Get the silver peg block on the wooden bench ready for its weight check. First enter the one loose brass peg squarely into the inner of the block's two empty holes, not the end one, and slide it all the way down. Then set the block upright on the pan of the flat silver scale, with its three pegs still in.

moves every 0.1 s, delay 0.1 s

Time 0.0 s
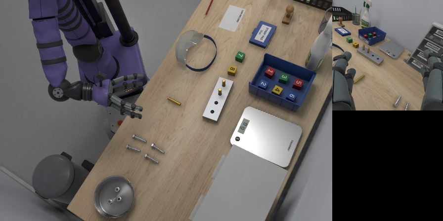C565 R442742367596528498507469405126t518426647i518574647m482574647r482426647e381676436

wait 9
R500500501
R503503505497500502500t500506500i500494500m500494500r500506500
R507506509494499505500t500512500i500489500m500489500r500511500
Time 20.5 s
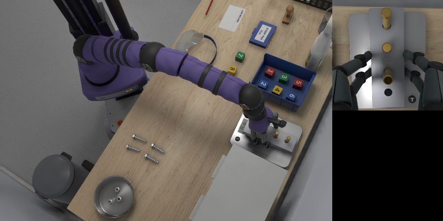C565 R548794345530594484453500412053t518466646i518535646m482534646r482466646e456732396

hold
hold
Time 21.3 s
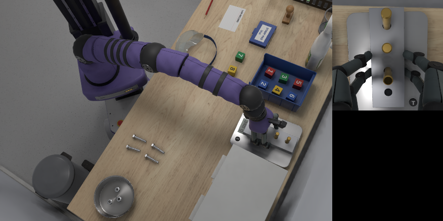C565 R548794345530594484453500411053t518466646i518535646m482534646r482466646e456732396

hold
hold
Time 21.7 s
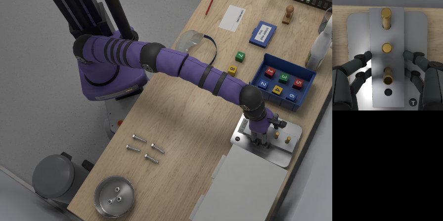C565 R548794345530594484453500411053t518466646i518535646m482534646r482466646e456732396

R500502500t500499500i500501500m500500501r500499500
Rt500499500i500501500m500501500r500499500
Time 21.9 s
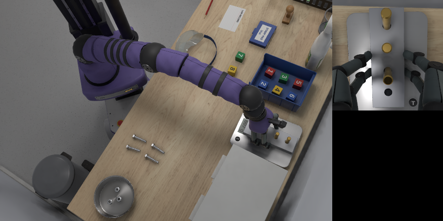C565 R548794345530594484453500412055t518465646i518535647m482535646r482465646e456732396

Rt500499500i500501500m500502500r500499500
Rt500499500i500502500m500502500r500499500
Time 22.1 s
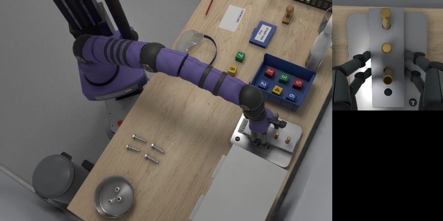C565 R548794345530594484453500412058t518463647i518537646m482536646r482463646e456732396

Rt500495500i500506500m500506500r500495500
Rt500488500i500512500m500513500r500487500
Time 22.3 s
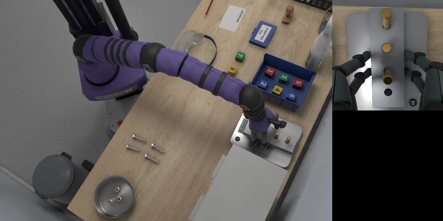C565 R548794345530594484453500411061t518462647i518539647m482538646r482462646e456732396

Rt500490500i500510500m500514500r500486500
Rt500494500i500506500m500513500r500487500
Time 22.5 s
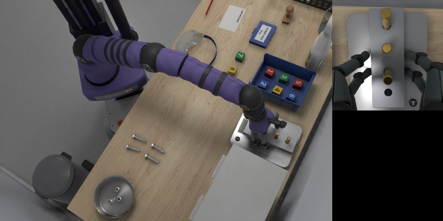C565 R548794345530594484453500411074t518455647i518545647m482544646r482456646e456732396

Rm500509500r500491500
hold
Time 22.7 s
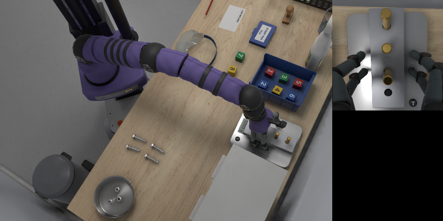C565 R548794345530594484453500411080t518452647i518548647m482551646r482449646e456732396

Rm500502500r500498500
Rr500500501
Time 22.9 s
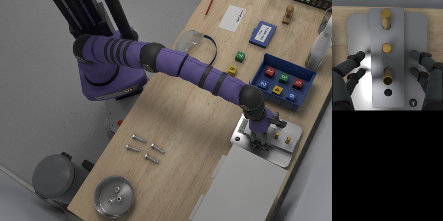C565 R548794345530594484453500411080t518452647i518548647m482554646r482446646e456732396

Rm500499500r500502501
Rm500498500r500503501
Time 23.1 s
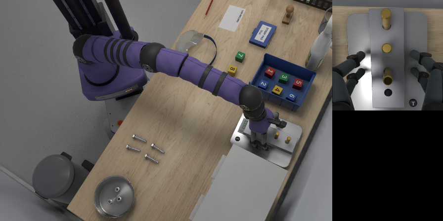C565 R548794345530594484453500411080t518452647i518548647m482554646r482446646e456732396

R499500501m500496500r500504500
R498495501m500495500r500505500
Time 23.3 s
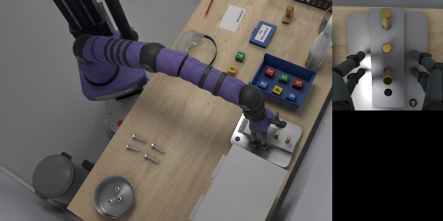C565 R548794345531594484453500411080t518452647i518548647m482553646r482447647e456731396

R496487502r500505500
R492473504
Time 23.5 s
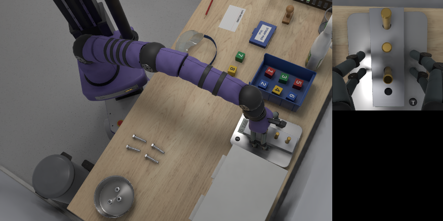C565 R547792345530594484453500411080t518452647i518548647m482550646r482450647e455729396

R487461507500500499500
R480453510498500496500
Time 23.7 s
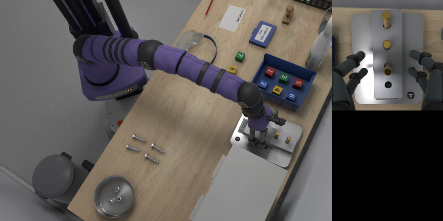C565 R546785346531594484453500411080t518452647i518548647m482549646r482452647e452723398

R475451512496500492500
R474455513495500491500
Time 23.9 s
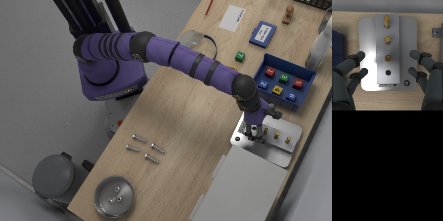C565 R541774349535592482454500411080t518452647i518548647m482549646r482452647e444709403

R476464511496500492500
R483476508498500495500
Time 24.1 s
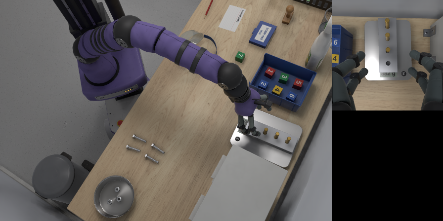C565 R535765352541588478453500411080t518452647i518548647m482549646r482452647e436699408

R490486505499500498500
R496495502
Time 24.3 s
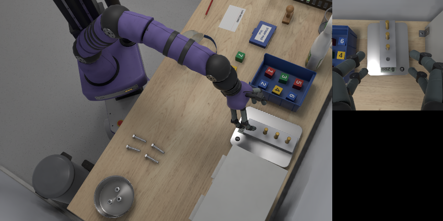C565 R532760353544587477453500412080t518452647i518548647m482549646r482452647e432696409

R499499501500500500500
hold
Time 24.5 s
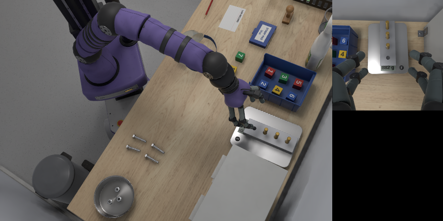C565 R532759354544586476453500411080t518452647i518548647m482549646r482452647e432695410

hold
hold
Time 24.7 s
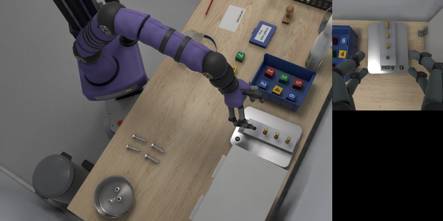C565 R532759354544586476453500411080t518452647i518548647m482549646r482452647e432695410

hold
hold
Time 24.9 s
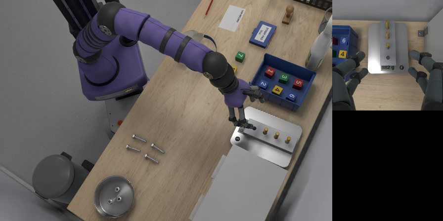C565 R532759354544586476453500411080t518452647i518548647m482549646r482452647e432695410

hold
hold
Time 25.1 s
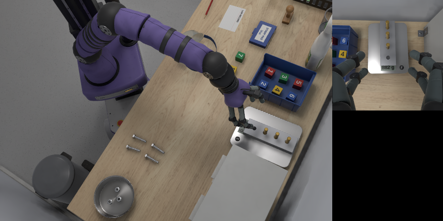C565 R532759354544586476453500411080t518452647i518548647m482549646r482452647e432695410

hold
hold
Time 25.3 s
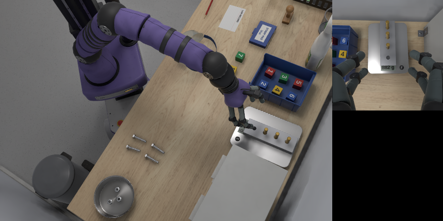C565 R532759354544586476453500411080t518452647i518548647m482549646r482452647e432695410

done
